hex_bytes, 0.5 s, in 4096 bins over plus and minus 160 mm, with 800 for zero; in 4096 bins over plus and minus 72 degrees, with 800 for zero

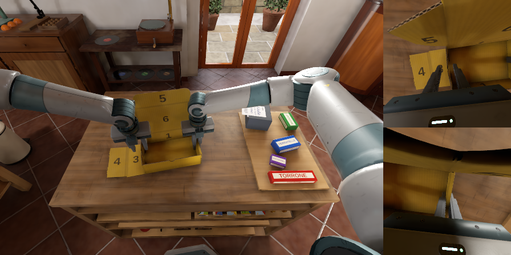R 23 668 465, -1 100 1, 98 0 20, 9. L -219 612 420, -5 98 20, 98 1 20, 39. Base. Head -9 49. Camera 689, 0 75 66, 100 0 0

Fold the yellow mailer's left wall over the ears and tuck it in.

7FF8047FF800800800FFE7BC3EB7127457427F2FF1800800800800800
